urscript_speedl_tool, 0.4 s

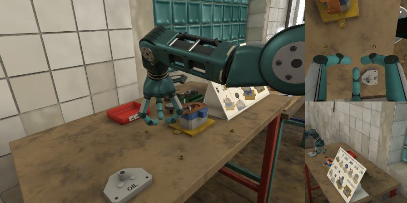R 8 255 510, 1 100 -1, 4 -1 -100, 25, tips 0 -21 136, 18 11 137, -18 10 136. Base. Camera 346, -3 34 94, 100 8 0

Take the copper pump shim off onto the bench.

speedl(in_tool([0.134, -0.149, -0.029, 0.01, 0.00, -0.32]), a=5)
rq_move(211)
set_thumb([0.000, 0.000, 0.000])
set_index([0.000, 0.000, 0.000])
set_middle([0.000, 0.000, 0.000])
set_base([0.000, 0.000, 0.000])
